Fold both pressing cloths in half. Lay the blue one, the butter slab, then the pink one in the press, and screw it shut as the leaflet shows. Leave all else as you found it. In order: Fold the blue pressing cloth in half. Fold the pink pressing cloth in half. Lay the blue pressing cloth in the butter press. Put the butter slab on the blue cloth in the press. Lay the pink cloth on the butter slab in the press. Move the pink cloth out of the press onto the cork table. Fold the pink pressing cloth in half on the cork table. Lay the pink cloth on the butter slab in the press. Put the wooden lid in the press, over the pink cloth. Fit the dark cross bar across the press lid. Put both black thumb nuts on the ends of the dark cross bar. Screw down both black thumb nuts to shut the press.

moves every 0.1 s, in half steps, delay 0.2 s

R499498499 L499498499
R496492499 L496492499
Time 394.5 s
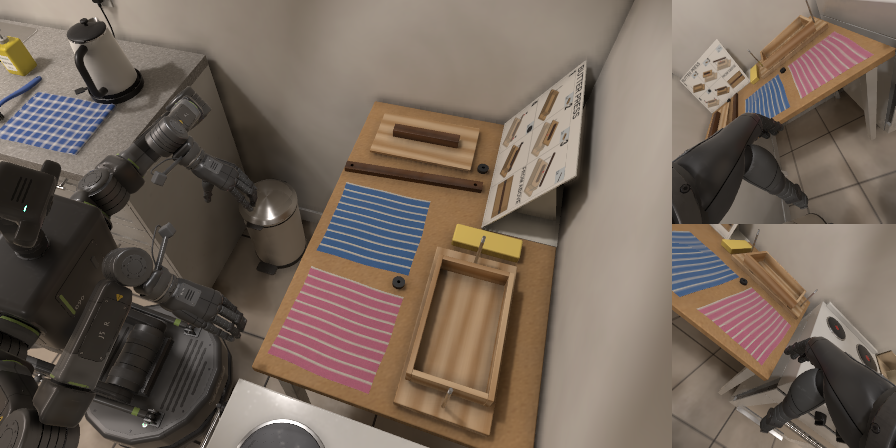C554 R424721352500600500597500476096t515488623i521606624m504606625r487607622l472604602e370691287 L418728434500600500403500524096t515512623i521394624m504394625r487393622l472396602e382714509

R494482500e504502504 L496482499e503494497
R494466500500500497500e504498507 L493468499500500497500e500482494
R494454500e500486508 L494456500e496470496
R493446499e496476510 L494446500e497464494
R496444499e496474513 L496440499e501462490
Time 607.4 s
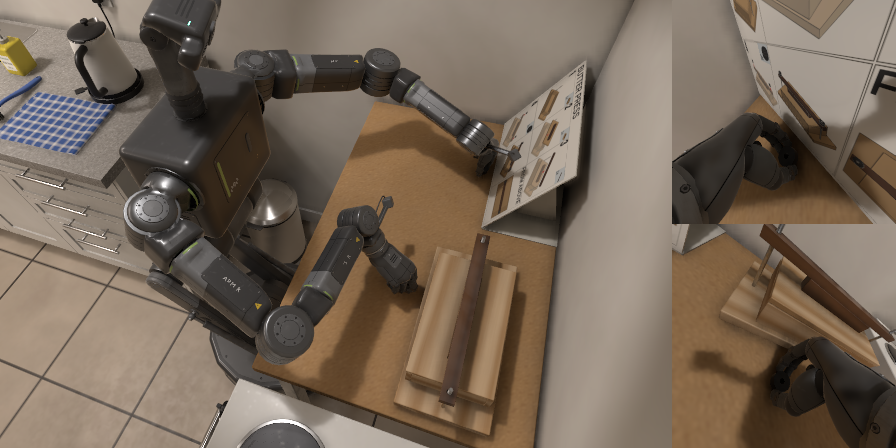C554 R523758389500600500582500443025t515525624i524565626m507565625r490540565l478539559e463705334 L591758480499600498443498418023t515474625i524435626m506436625r490460565l479461558e516692509

Rt501514497i499494498m499493497l500500498 Li499510497l501500498
Rr500500497l500500498 Lt502483495m500508497r500500497l500500498
Rt501515496i500493498m500492498l500500498 Lt502482495l500500498
Rt501516496r500501497l500501498 Lm500508497r500499497l500500498
Ri499492498r500501497l500501498 Lt502481494r500499497l500499498
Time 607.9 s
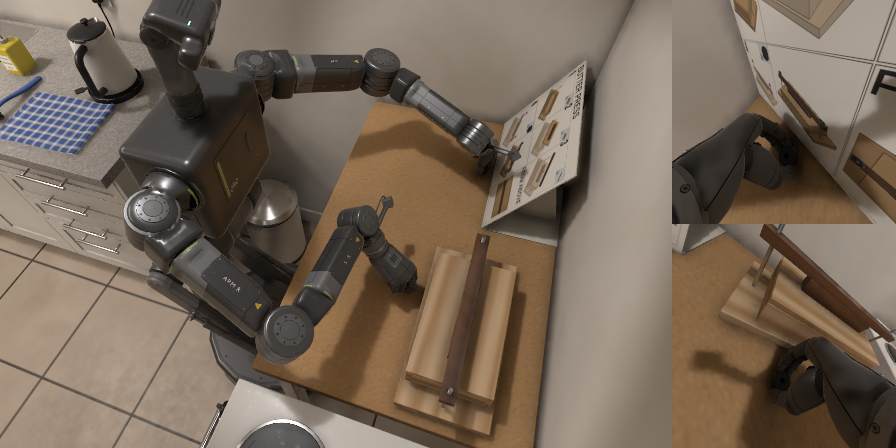C554 R523758389500600500582500443024t515526624i523565625m506565625r490540561l479540555e463705334 L591758480499600498444498418023t515474625i524435626m506437625r490460561l479461555e516693509

Rm500491497l500501498 Li498510497m499509496
Rt501517496r500501498l500501498 L497494497t502480494r500499498l500499499
Rr500501498 Li498511497l500499499
Rt501518495 Lr499499499
Ri499491498r500501499 L497498500t503479494r499499499l500499499
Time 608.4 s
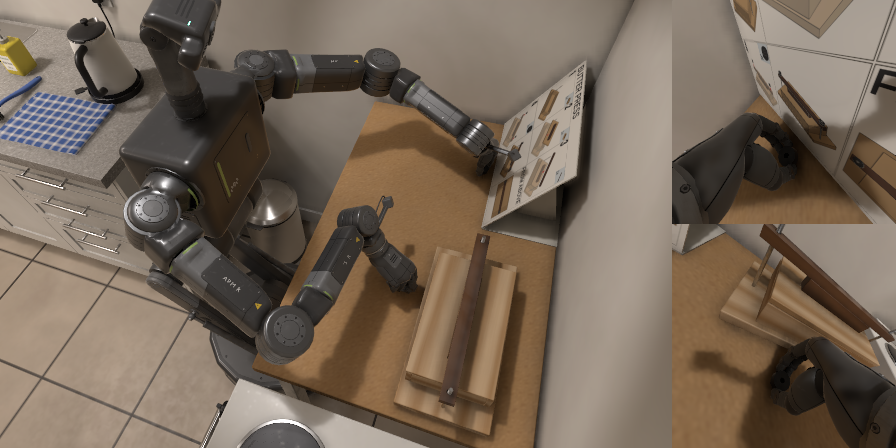C554 R523758389500600500582500443024t515526624i524565625m506565625r490541557l478541552e463705334 L591758480499600498443498418022t515473624i524435626m506437625r490459557l479460552e516692509

Ri499491497m500490496 Lm500510496r499498499
R499474499t501519494e507482498 L496476496i498512496
R499430499e514462494 L496438487t502478493
R500394497t501520494e517448491 L491416466
R497382497i498491497e517446491 L484424439
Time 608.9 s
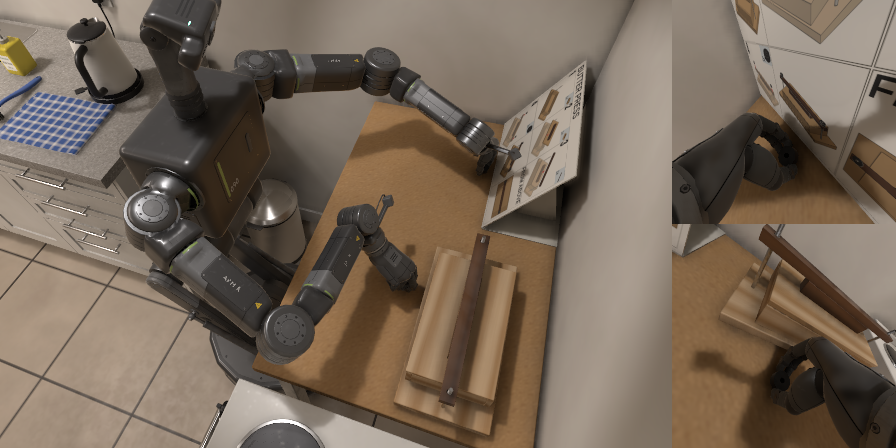C554 R524755389500600500582500443024t515526624i524565625m507565625r490542556l478542551e463704334 L591755480499600498443498418022t516473624i524435626m506437625r490457556l478458551e516692509

R500386483500490500500t502520494m499489496e505444480 L476442415500498500500
R505396460500476500500e485442458 L475454403
R513418432500460500500 L475458403
R517446411500446500500 L473462401500498500500
R520470396501436501500 L473462404
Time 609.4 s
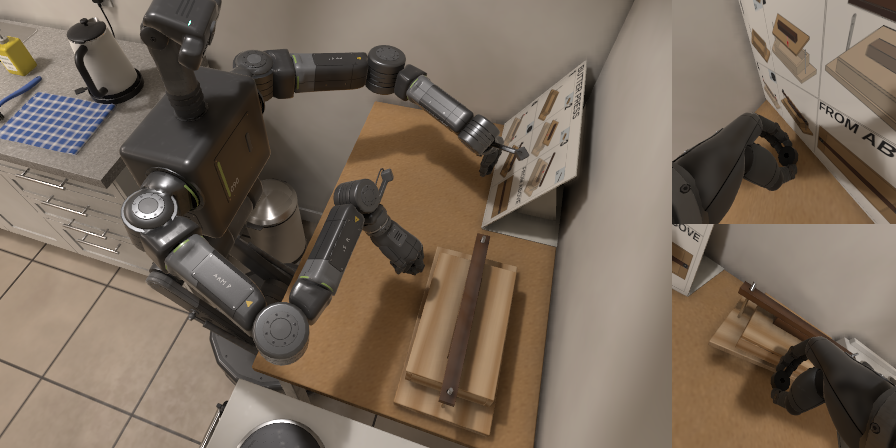C554 R525728384500600500588500453023t515526624i523565625m506565625r490542556l478542551e465690329 L587740462499600498444498417022t516473624i524435626m506437625r490457556l478458551e520686502

R522484388500430500500 L473462401499498501500e509482422
R524490386500430500500 L475462403e506478416
R522492391501432499500 L476462407500498500500e500480417
R522492391501432499500 L475464408e495482417
R522492391500432497500 L476464410500498500500
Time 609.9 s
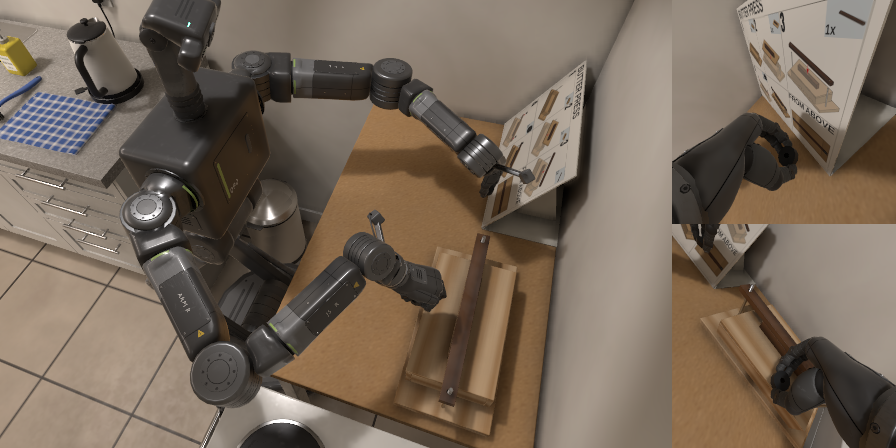C554 R530722358499600500600501507023t516526624i523565625m506565625r490542556l478542551e445684310 L581731437499600498446498416022t516473624i524435626m506437625r490457556l478458551e522682484

R522492394499432499500 L475464411
R521492398499434499500 L476466413500498500500
R521492406499436499500 L478468420
R516492426499448499500 L482474435
R512492445499460499500 L485478452e476478438
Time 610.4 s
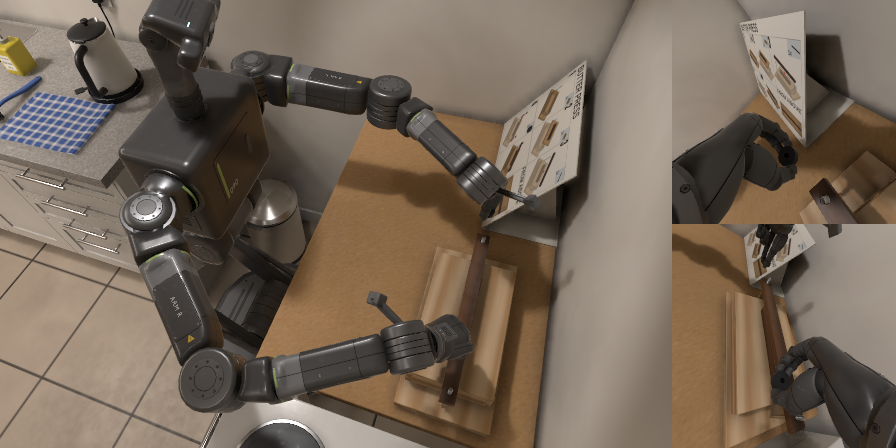C554 R537721330499600500580500561023t516526624i523565625m506565625r490542556l478542551e442683308 L575722414499600498447498415022t516473624i524435626m506437625r490457556l478458551e519678462

R509492453499468499500 L487482462499498499500e477472447
R509494453499468499500 L487480462
R505494466500476500500 L491484472
R501498484499488501500 L494492486
hold
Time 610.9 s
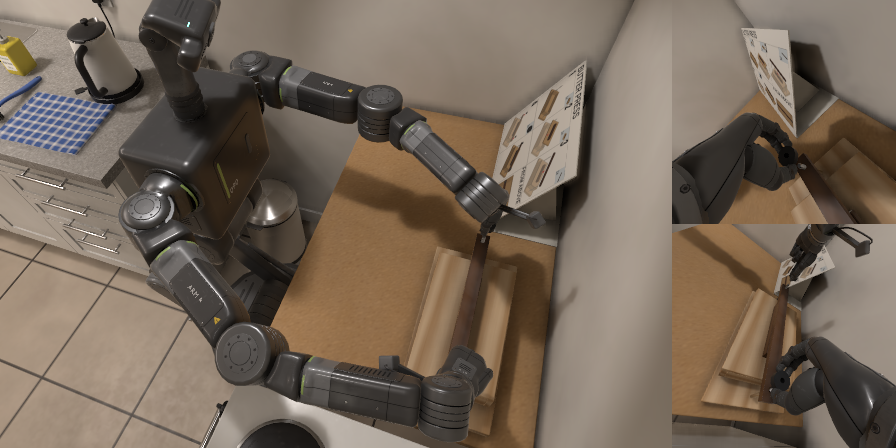C554 R540719316500600501555499584023t516526624i523565625m506565625r490542556l478542551e456680317 L572717401499600498448498415022t516473624i524435625m506437625r490457556l478458551e513672446

hold
hold
R497496503
hold
R497496506 L499500507
Rt500520494m500489495
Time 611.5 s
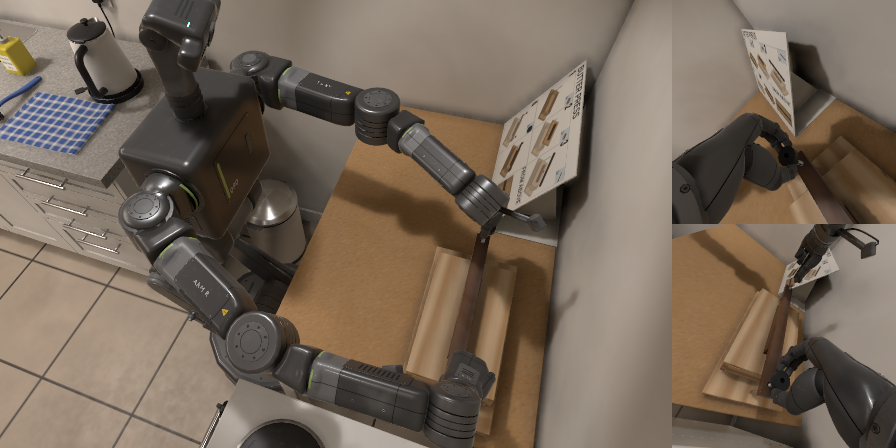C554 R540719314500600500553500585023t516526624i523565625m506565625r490542556l478542551e460677321 L572717400499600498448498415022t516473624i524435626m506437625r490457556l478458551e512671443

hold
hold
hold
L494500503
R497498503 L494504500
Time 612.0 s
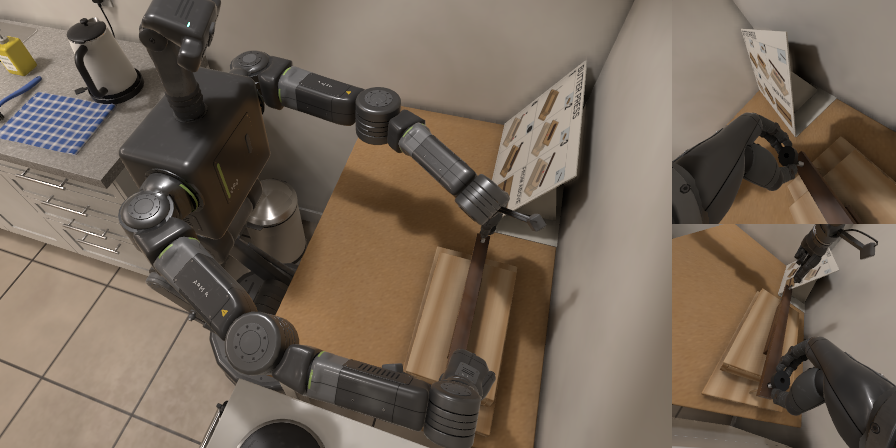C554 R540719315500600500553500585023t515526624i523565625m506565625r490542556l478542551e460677321 L572717400499600498448498415022t516473624i524435625m506437625r490457556l478458551e512671444

L494508500
R497500503 L493508499
L493508499
R497502503 L494508500
R499506504 L497508503
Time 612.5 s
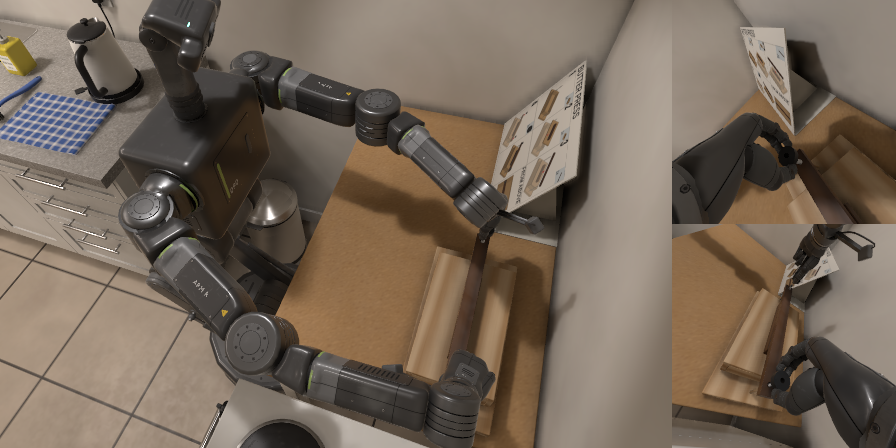C554 R540720314500600500553500585023t515526624i523565625m506565625r490542556l478542551e460678321 L571719400499600498448498415022t516473624i524435625m506437625r490457556l478458551e512672444

R499508504 L497508503
R499508504 L497508503
R497506503 L497508503
R496508504t502520494 L497508503
R496508504 L497508503
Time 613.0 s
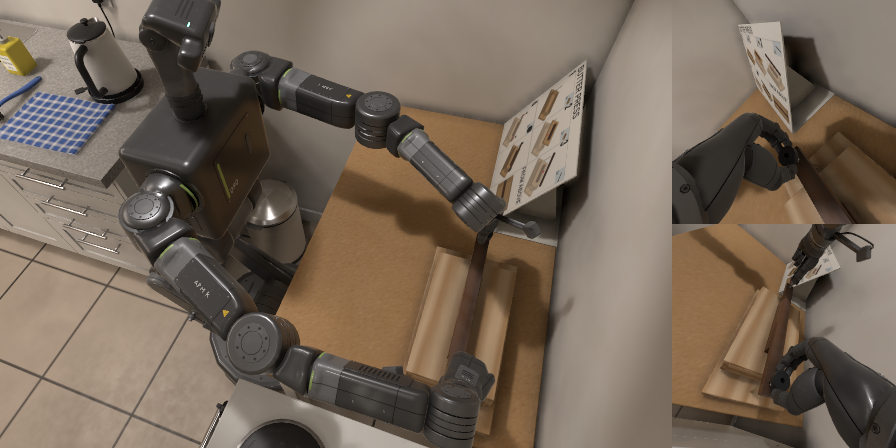C554 R540721314500600500553500585023t515526624i523565625m506565625r490542556l478542551e460678321 L571721399499600498448498415022t516473624i524435626m506437625r490457556l478458551e512674443

R497508503 L497508503
R497506503 L497508503
R497506503 L496508504
R497508503 L496508504
R497506503 L497506503
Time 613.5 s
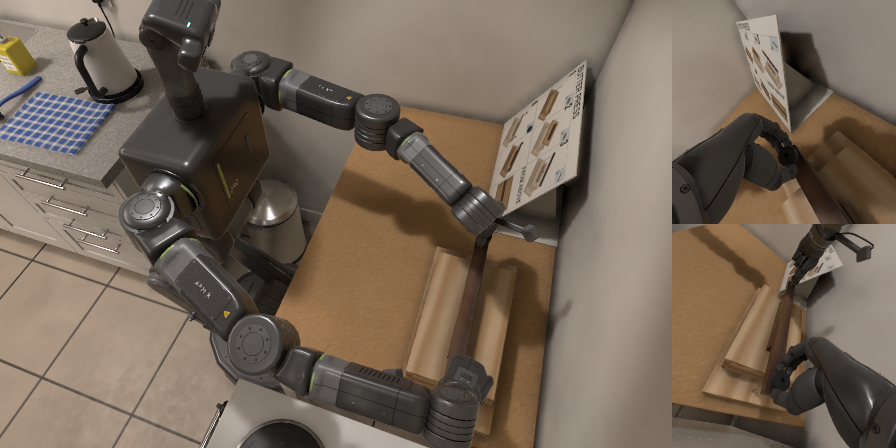C554 R540724314500600500553500585023t515526624i523565625m506565625r490542556l478542551e460680321 L571724399499600498448498415022t516473624i524435626m506437625r490457556l478458551e511675443

R496504504 L497504503
L497500503
hold
hold
R497496503
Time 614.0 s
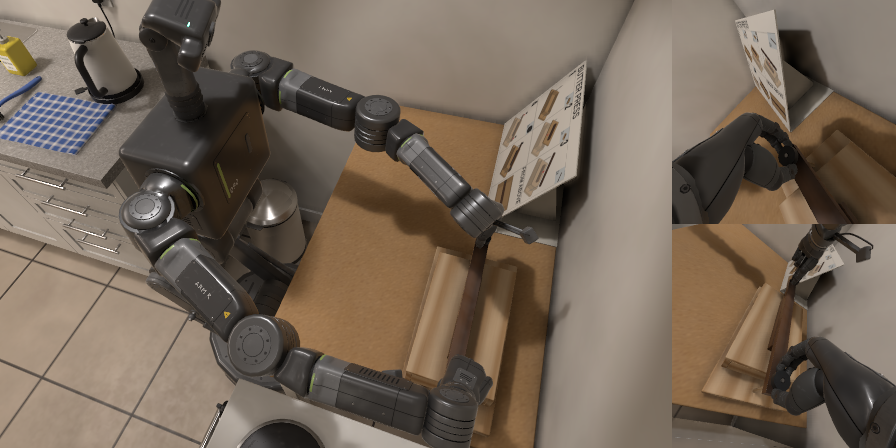C554 R540726314500600500553500585023t515526624i523565625m506565625r490542556l478542551e460681321 L571726399499600498448498415022t516473624i524435625m506437625r490457556l478458551e511676443

hold
R497498503
hold
R497498503500510500500 L497500503500510500500
R497500503500534500500t503520494i499491498 L499500501500536500500
R497500503500556500500 L499500504499558499500i498513496m500509497
